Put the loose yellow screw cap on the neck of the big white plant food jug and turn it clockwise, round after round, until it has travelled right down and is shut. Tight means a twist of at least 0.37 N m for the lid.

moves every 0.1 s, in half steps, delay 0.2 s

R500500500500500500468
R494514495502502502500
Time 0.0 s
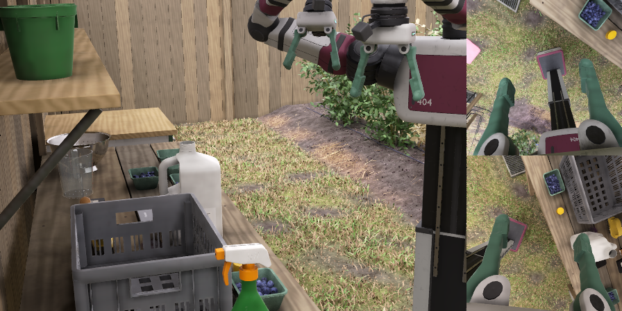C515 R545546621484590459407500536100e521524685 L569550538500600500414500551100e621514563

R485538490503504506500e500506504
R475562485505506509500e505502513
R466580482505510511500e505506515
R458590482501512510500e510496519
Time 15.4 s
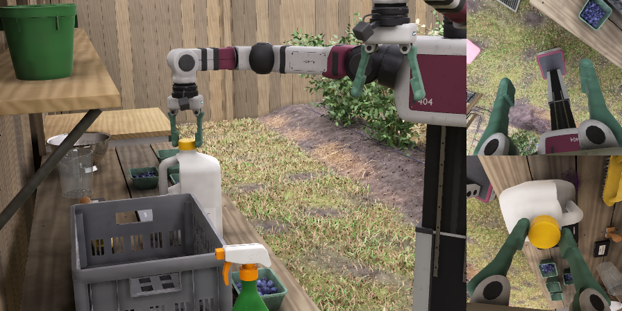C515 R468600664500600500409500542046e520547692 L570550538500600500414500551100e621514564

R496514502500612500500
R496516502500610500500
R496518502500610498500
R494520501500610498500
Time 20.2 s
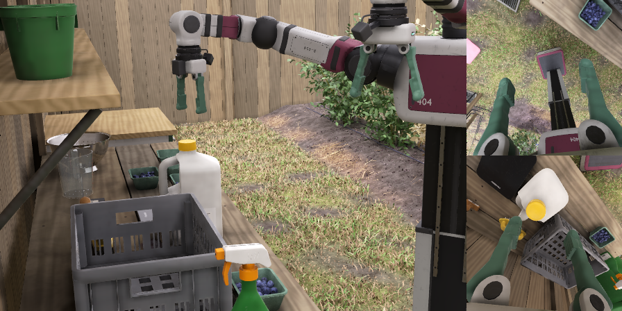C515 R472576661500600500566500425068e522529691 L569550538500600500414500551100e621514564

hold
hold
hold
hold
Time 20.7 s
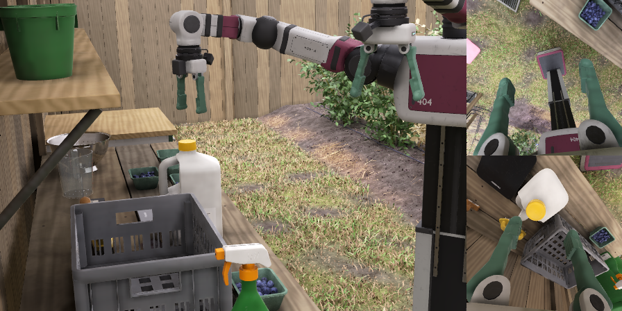C515 R472576661500600500566500425068e522529691 L569550538500600500414500551100e621514564

done
